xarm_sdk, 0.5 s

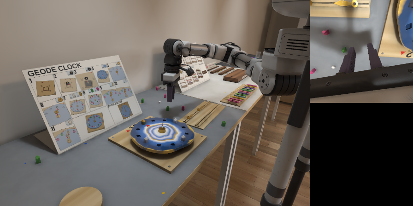R 596 175 98, 0 0 -100, -50 87 0, 28. Base. Camera -14 777 426, 71 -59 -38, -64 -77 1
arm.set_servo_cartesian([596.4, 175.3, 97.6, -180.0, 0.1, -150.2])
arm.set_gripper_position(214)
base.move(0.0, 0.0, 0.0)

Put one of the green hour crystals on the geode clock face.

arm.set_servo_cartesian([656.4, 134.3, 55.1, -179.5, 0.3, -143.2])
base.move(-0.1, 0.0, 0.0)
